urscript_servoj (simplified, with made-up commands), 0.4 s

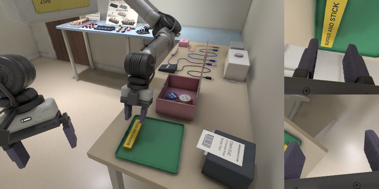R joints 33 61 -56 126 41 -82 87, 424 -301 160, 34 -6 -94, -46 -88 -11, 94. L joints 51 17 -82 96 50 -70 8, 451 -45 84, 12 -30 -95, 93 37 0, 41. Torso joints 442. Base. Camera 731 -339 464, -53 62 -58, 77 64 -2
right: servoj([0.5763, 1.0632, -0.9729, 2.2036, 0.7153, -1.4383, 1.5205])
right: rq_move(0)
left: servoj([0.8893, 0.3036, -1.4294, 1.6703, 0.8773, -1.2270, 0.1402])
left: rq_move(144)
set_torso([0.442])
set_base([0.000, 0.000, 0.0000])

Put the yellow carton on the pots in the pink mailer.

right: servoj([0.5749, 1.0639, -0.9733, 2.2029, 0.7145, -1.4364, 1.5202])
left: servoj([0.8800, 0.2835, -1.4524, 1.6191, 0.8668, -1.1856, 0.1345])
